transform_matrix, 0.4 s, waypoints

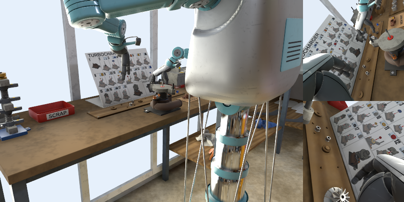R 536 -137 61, 1 0 -100, 77 63 1, 34, tips 15 13 124, 15 80 125, 6 44 74. L 410 202 202, 0 -1 -100, -70 71 0, 96, tips 16 12 123, 24 -106 124, 7 -106 126. Base. Camera -413 838 406, 69 -66 -30, -69 -72 0
right matrix: -0.633 0.774 0.006 0.536 0.774 0.633 0.001 -0.137 -0.003 0.005 -1.000 0.061; gripper: 0.034; thumb: 0.015 0.013 0.124; index: 0.015 0.080 0.125; middle: 0.006 0.044 0.074
left matrix: -0.713 -0.701 -0.004 0.410 -0.701 0.713 -0.006 0.202 0.006 -0.001 -1.000 0.202; gripper: 0.096; thumb: 0.016 0.012 0.123; index: 0.024 -0.106 0.124; middle: 0.007 -0.106 0.126
base: 0.000 0.000 0.000

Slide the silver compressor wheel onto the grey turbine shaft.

right matrix: -0.635 0.772 0.005 0.536 0.772 0.635 0.000 -0.137 -0.003 0.004 -1.000 0.057
left matrix: -0.713 -0.701 -0.005 0.410 -0.701 0.713 -0.002 0.205 0.005 0.002 -1.000 0.202; index: 0.024 -0.107 0.124
